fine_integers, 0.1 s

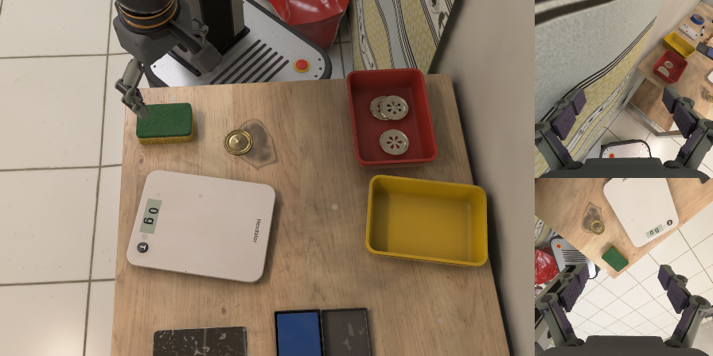R 384 -468 270, 0 0 -100, 1 -100 0, 98. L 324 150 275, 82 -21 -54, -11 -97 21, 106. Camera 801 -722 959, -30 31 -90, 74 67 -1
38386,-46825,27042,31405,137,71,9770,32361,15047,27470,25685,-6,13591,10597

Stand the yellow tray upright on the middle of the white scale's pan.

41149,-44692,26420,31384,1094,835,8474,31936,14690,27024,25713,-164,13264,10600
